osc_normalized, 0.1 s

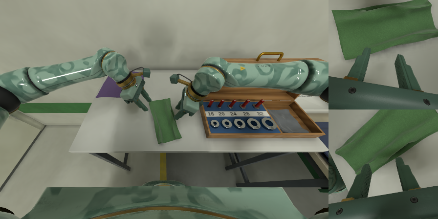R 411 -57 94, 5 36 -93, 98 -19 -2, 43. L 455 79 93, -8 -43 -90, -98 20 -1, 44. Base. Head 0 54. Camera 149 0 479, 58 0 -81, 0 -100 0

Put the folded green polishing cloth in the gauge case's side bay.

[0.031, 0.019, -0.003, 0.010, -0.005, 0.094, 0.14, -0.033, -0.019, 0.000, -0.038, -0.010, 0.093, 0.15, 0.000, 0.000, 0.000, 0.000, 0.000]
